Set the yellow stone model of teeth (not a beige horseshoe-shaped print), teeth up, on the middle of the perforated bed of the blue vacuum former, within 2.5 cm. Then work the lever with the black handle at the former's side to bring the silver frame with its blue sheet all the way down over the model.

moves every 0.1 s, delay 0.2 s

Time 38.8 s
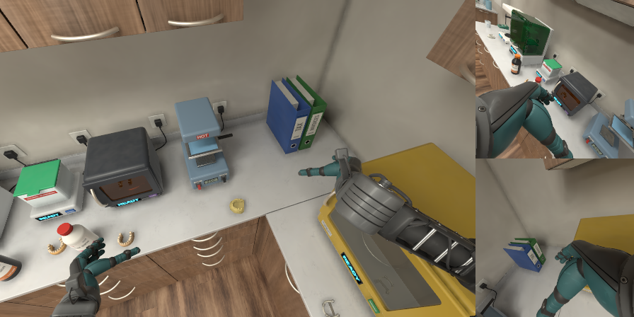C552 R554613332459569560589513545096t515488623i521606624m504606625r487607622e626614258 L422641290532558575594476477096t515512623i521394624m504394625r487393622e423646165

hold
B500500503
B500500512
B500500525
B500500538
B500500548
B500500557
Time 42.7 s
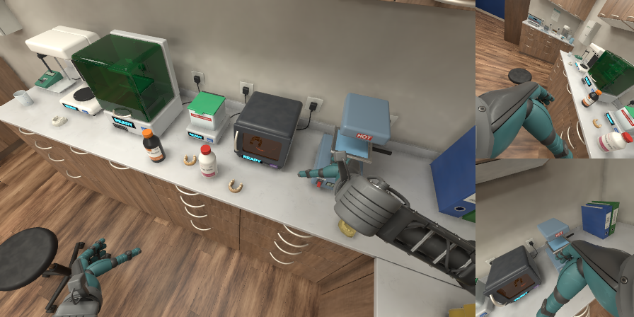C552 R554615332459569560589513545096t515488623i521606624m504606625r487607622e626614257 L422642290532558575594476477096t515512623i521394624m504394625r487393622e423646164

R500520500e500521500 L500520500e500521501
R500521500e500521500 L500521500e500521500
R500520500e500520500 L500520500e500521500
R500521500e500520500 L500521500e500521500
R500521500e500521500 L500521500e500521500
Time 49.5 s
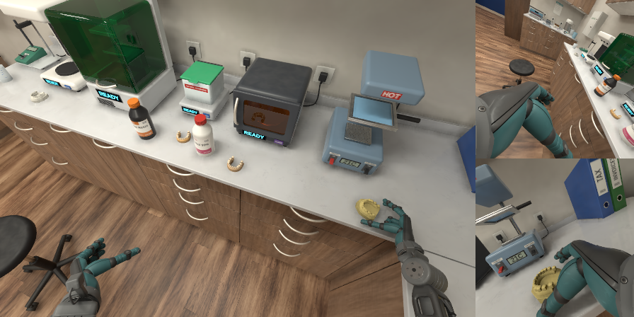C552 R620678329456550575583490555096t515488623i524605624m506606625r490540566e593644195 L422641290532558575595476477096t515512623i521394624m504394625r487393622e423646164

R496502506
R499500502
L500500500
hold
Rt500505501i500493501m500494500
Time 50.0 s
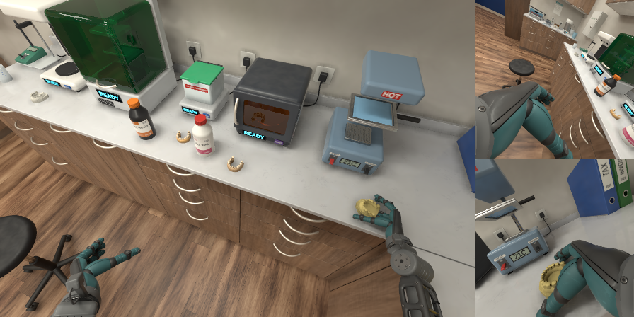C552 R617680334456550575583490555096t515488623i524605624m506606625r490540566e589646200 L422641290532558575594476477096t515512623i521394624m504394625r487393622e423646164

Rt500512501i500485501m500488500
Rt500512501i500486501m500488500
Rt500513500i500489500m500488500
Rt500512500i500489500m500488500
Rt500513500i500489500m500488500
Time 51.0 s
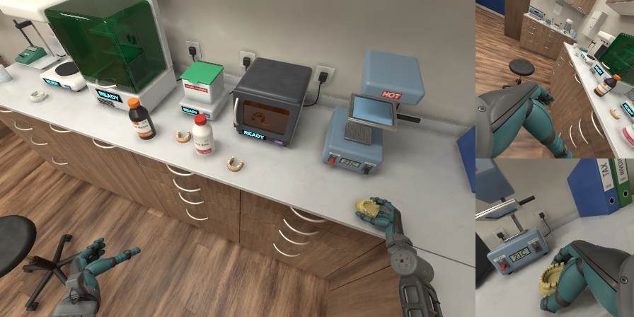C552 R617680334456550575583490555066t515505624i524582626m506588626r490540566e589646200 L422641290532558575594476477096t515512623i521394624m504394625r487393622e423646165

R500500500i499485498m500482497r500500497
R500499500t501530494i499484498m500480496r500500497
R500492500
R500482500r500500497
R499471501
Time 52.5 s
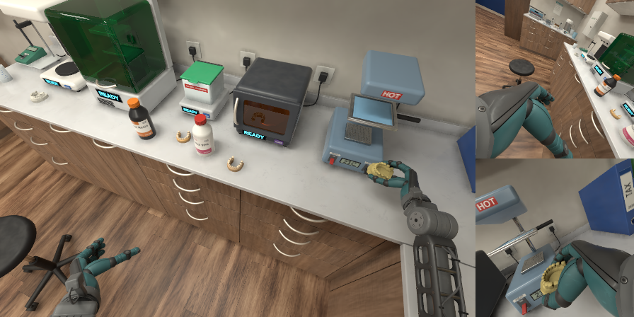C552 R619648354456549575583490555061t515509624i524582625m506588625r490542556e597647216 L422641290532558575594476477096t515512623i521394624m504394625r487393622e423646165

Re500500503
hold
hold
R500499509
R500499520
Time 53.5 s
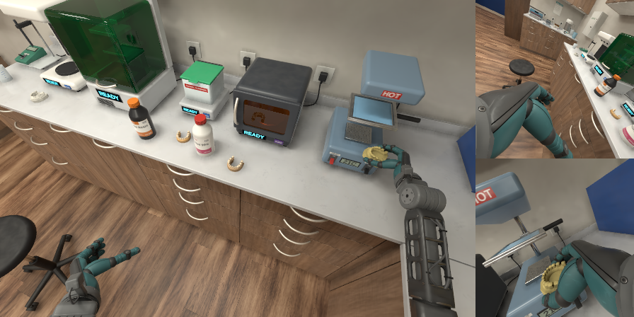C552 R620647370456549575583490555061t515509624i524582625m506588625r489543556e598646232 L422641290532558575595477477096t515512623i521394624m504394625r487393622e423646165

R500500537
R501500537
R500500537
R500499536
R500501532
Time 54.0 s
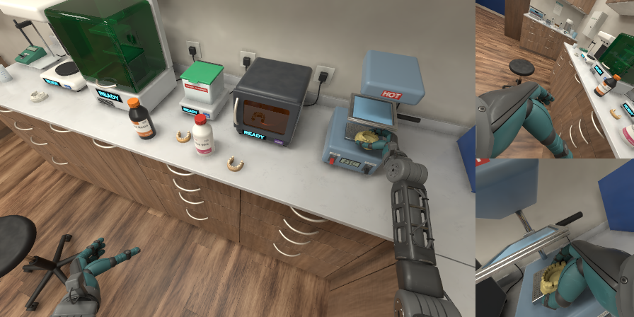C552 R620647390457550575583490554061t515509624i524582625m506588625r489543556e597640252 L422641290532558575595477477096t515512623i521394624m504394625r487393622e423646165

R501505522
R500508511
R500506503
hold
hold
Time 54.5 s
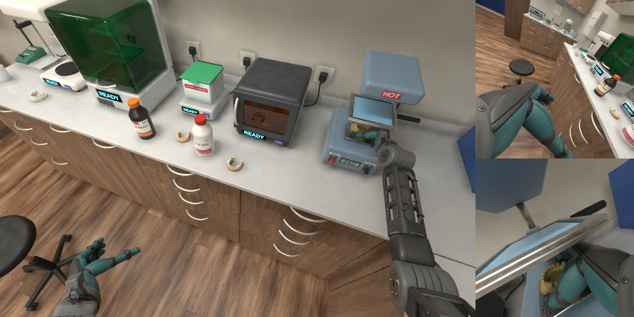C552 R620649402457550575583490554061t515509624i524582625m506588625r489543556e596633265 L422641290532558575594476477096t515512623i521394624m504394625r487393622e423646165

R500501500t501516499i499493500m500490499
Rt499500500i500500501m500499500
Rt500498500i500502500m500502500
Rt499496500i500504500m500504500
Rt500489500i500512499m500510500r500499502
Rt500483499i500518499m500517499r500499505
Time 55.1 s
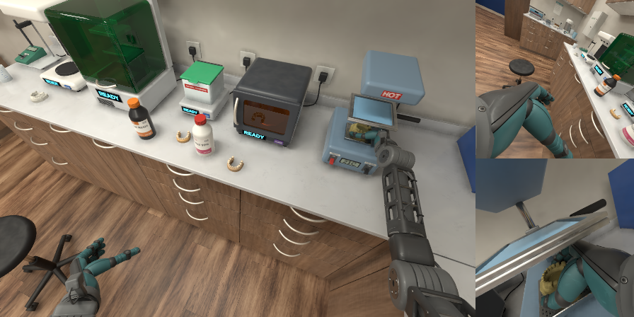C552 R620649402457550575584490554065t516506624i524584626m506590625r489543556e596633266 L422641290532558575594476477096t515512623i521394624m504394625r487393622e423646165

Rt500488500i500514500m500511500
Rt500495500m500502500r501499506
Rr501499505
Rr501499505
R503500496t500501500
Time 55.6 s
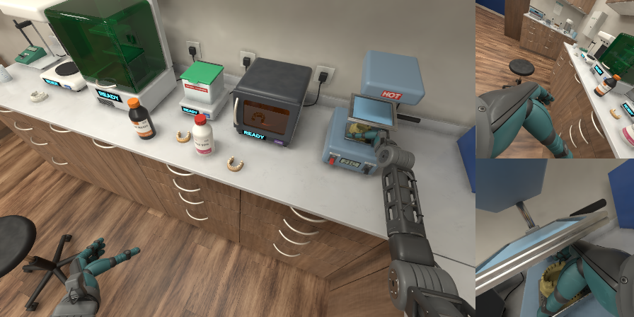C552 R620649402457550575584490554096t515491624i524602625m506603625r490541562e596633266 L422641290532558575594476477096t515512623i521394624m504394625r487393622e423646165

R508499488
R514498479e516506479
R518497472e520507472
R519496465501499498500e519509466
R517495459501499494500
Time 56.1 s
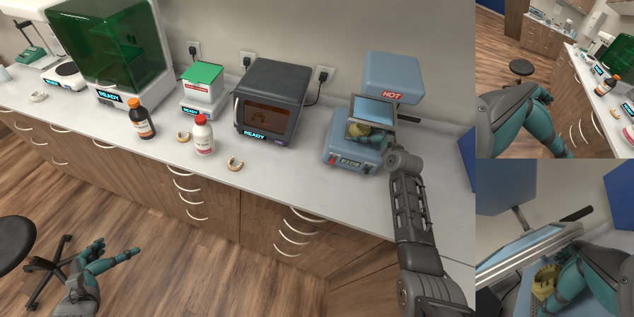C552 R624649396458550575584490554094t515493624i524601626m506601625r490540566e599635261 L422641290532558575594476477096t515512623i521394624m504394625r487393622e423646165

R514493454501499489500
R510491450501498485500
R508489453501497483500
R508489461501498482500
R507488474502498482500
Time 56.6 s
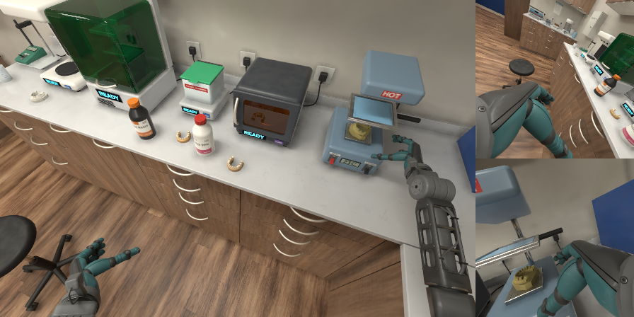C552 R632645372466556575579474555094t515492624i524601626m506601625r490540566e607640238 L422641290533558575594476477096t515512623i521394624m504394625r487393622e423646165

R506487487502497482500
R507486498502497481500
R507486505502498481500
R506487508501498481500
R505487509501498482500
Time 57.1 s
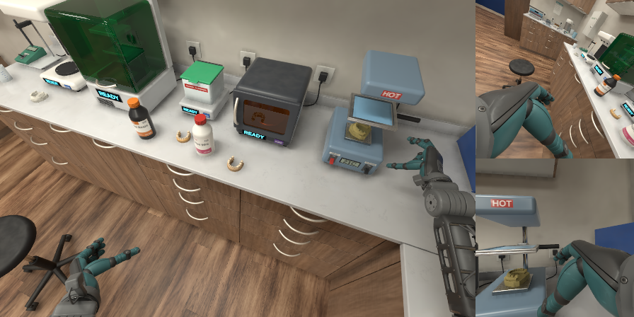C552 R637638363484563576562447557094t515492624i524601626m506601625r490540566e613639225 L422641290533558575594476477096t515512623i521394624m504394625r487393622e423646165

R506487510502498482500
R506487510502498481500
R506487509502498482500
R505488508502499484500
R504491506501499487500
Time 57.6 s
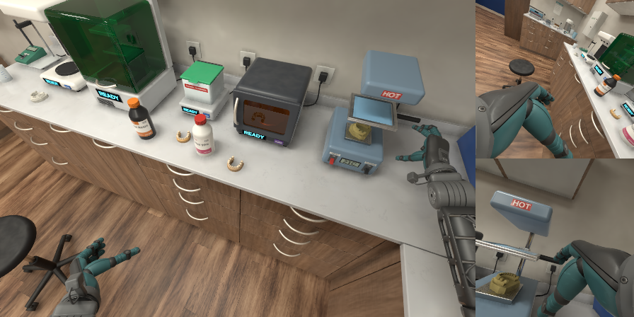C552 R641631368503563577538428558094t515492624i524601626m506601625r490540566e617635229 L422641290532558575594476477096t515512623i521394624m504394625r487393622e423646165

R502494504500499491500
R502496503500499495500
hold
hold
R500501499500500500500
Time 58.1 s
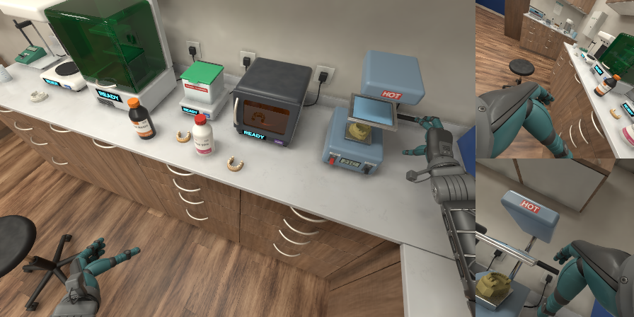C552 R643627371513561578523421557094t515492624i524601626m506601625r490540566e620632231 L422641290532558575594476477096t515512623i521394624m504394625r487393622e423646165

hold
R502501505
R505501514
R508502523
R510502530
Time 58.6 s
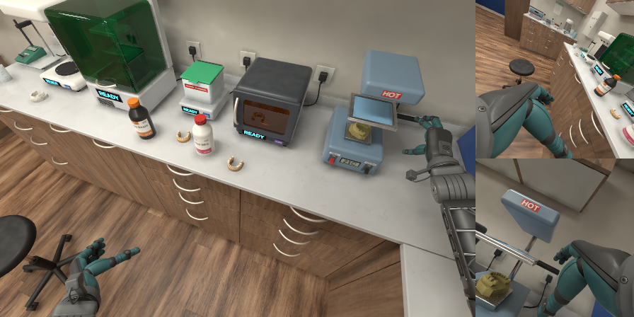C552 R644627372513561578523421557094t515492624i524601626m506601625r490540566e621632232 L422641290532558575594476477096t515512623i521394624m504394625r487393622e423646165

R511505531
R511508529
R508513521
R504518512
R501521504
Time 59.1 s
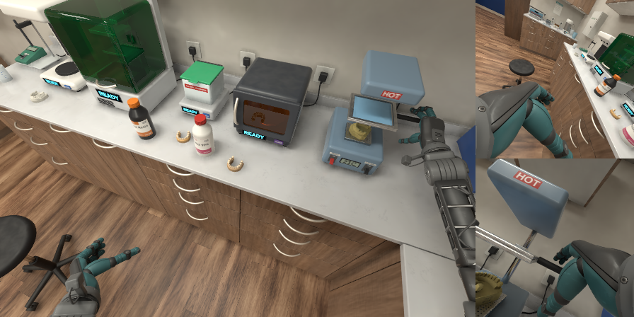C552 R649630387512561578523421557094t515492624i524601626m506601625r490540566e621627246 L422641290532558575595476477096t515512623i521394624m504394625r487393622e423646165

R500522501
R500525500
R499532500500501500500i500498500
R499536499
R499538499i500497501
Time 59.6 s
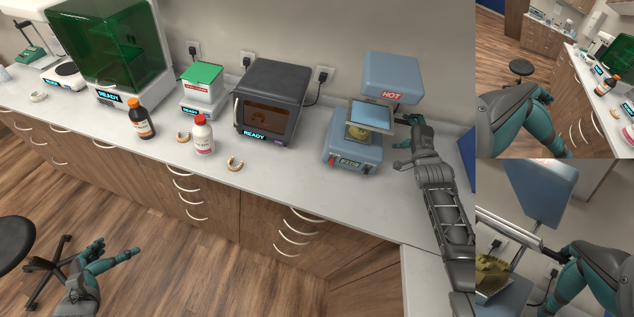C552 R650642389513561579523421557095t515492624i524603625m506601625r490540566e618628250 L422641290532557575594476477096t515512623i521394624m504394625r487393622e423646165

R500537500
R500536500i500496501
R499531500
R499524499i499496501
R500517499
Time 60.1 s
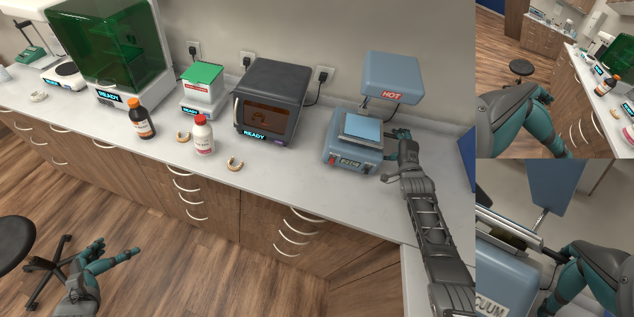C552 R650660389513560579523421557094t515492624i524602625m506601625r490540566e611631255 L422641290532558575594476477096t515512623i521394624m504394625r487393622e423646165

R500514499i500497501
R500511499i500496501
R499510498
Ri499493502
hold
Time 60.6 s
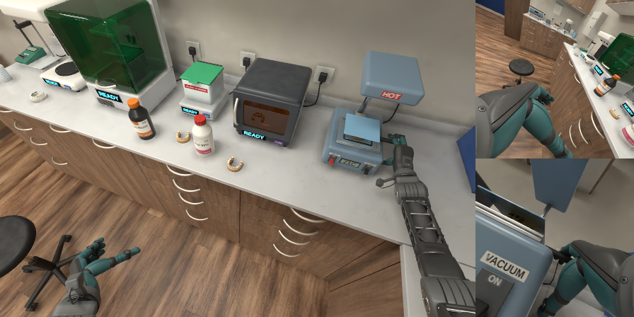C552 R650665390513559579523420556095t515493624i524605624m506601625r490540566e609631258 L422641290532557575594476477096t515512623i521394624m504394625r487393622e423646164

Ri499491503
R500503498i499490503
R500494496i499489503
R501484492i499490503
R501472487
R499467478i500501500
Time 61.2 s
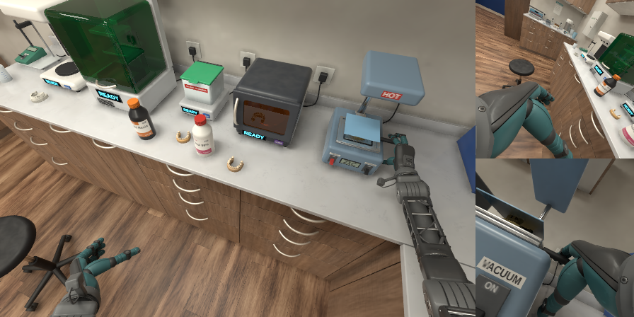C552 R650663389513561578523421557092t515493624i523598626m506601625r490540566e609631256 L422641290532557575594476477096t515512623i521394624m504394625r487393622e423646164

R495469466i500505498
R491475456i501506498
R489476452
R490477455
R492479460i500501500
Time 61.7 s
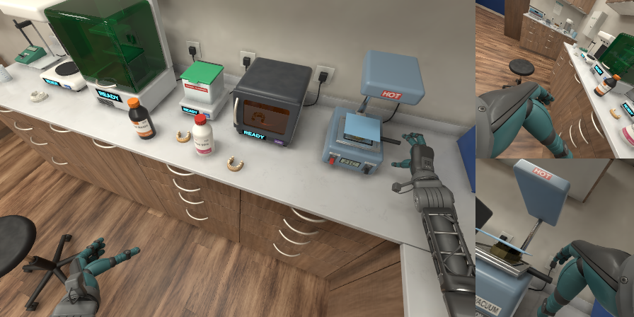C552 R647648372513561578523421557093t515492624i524600626m506601625r490540566e614636236 L422641290533558575594476477096t515512623i521394624m504394625r487393622e423646165

R494483468
R495488477
R497493487
R499498495
hold
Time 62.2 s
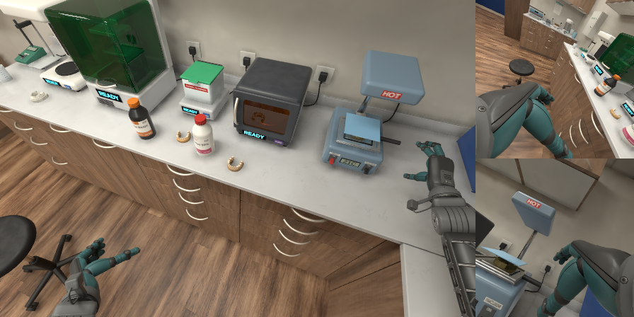C552 R643638355513561578523421557094t515492624i524601626m506601625r490540566e615637216 L422641290533558575594476477096t515512623i521394624m504394625r487393622e423646165

hold
hold
R500500500
hold
hold
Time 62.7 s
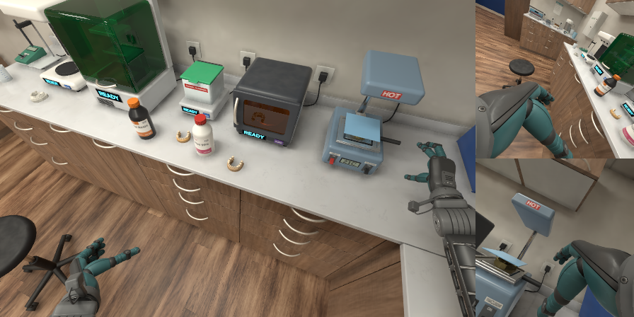C552 R643638354513561578523421557094t515492624i524601626m506601625r490540566e615637214 L422641290532558575594476477096t515512623i521394624m504394625r487393622e423646165

hold
hold
hold
hold
hold
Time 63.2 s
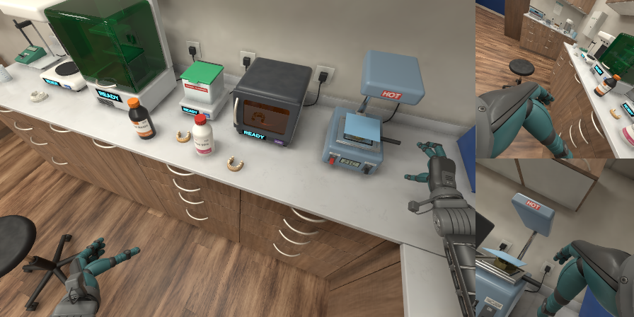C552 R643638354513561578523421557094t515492624i524601626m506601625r490540566e615637214 L422641290532558575594476477096t515512623i521394624m504394625r487393622e423646165

done
